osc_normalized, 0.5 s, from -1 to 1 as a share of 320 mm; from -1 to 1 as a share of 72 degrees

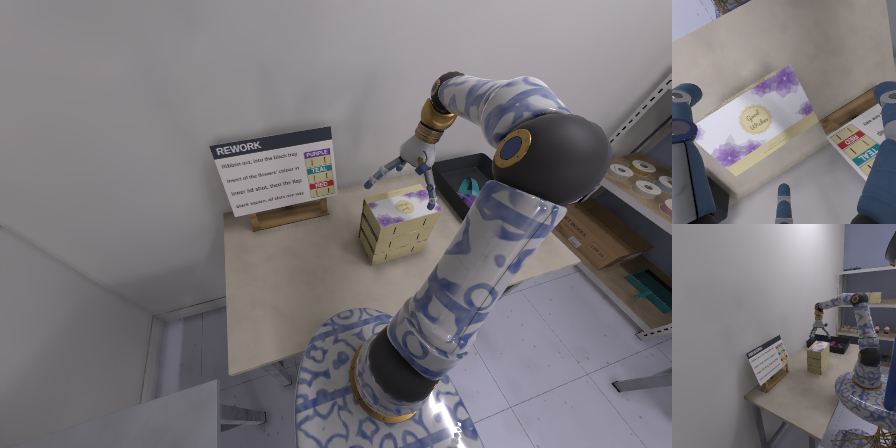R 449 -184 295, -4 28 -96, 85 52 12, 142, tips 0 -97 137, 88 51 134, -84 49 137. Base. Camera 12 129 774, 60 -18 -78, -29 -96 0

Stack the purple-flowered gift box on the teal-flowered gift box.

[-0.115, 0.000, 0.082, 0.000, 0.000, 0.000, -1.00, 0.000, 0.000, 0.000, -0.006, -0.003, 0.007, 0.000, 0.000, 0.000, 0.000, 0.000, 0.000]
